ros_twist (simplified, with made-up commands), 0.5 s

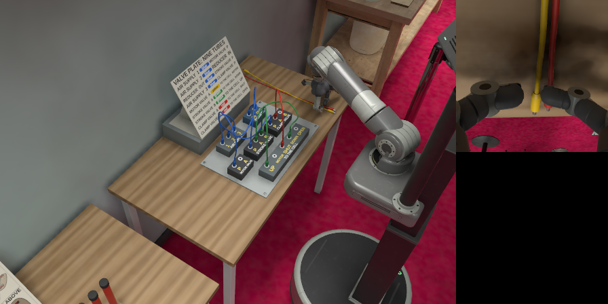R 504 -429 865, -24 -8 -97, 4 -100 7, 17, tips 0 -21 158, 30 125 157, 0 19 160, -30 124 157. Base. Camera -70 1207 2344, 39 -55 -74, -81 -59 0

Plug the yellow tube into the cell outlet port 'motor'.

twist: {linear: {x: 0.000, y: 0.006, z: -0.035}, angular: {x: 0.00, y: 0.00, z: 0.00}}
gripper: {position: 0.016}
thumb: {thumb_x: 0.000, thumb_y: 0.000, thumb_z: 0.000}
index: {index_x: 0.000, index_y: 0.000, index_z: 0.000}
middle: {middle_x: 0.000, middle_y: 0.000, middle_z: 0.000}
ring: {ring_x: 0.000, ring_y: 0.000, ring_z: 0.000}
cmd_vel: {linear: {x: 0.000, y: 0.000}, angular: {z: 0.000}}
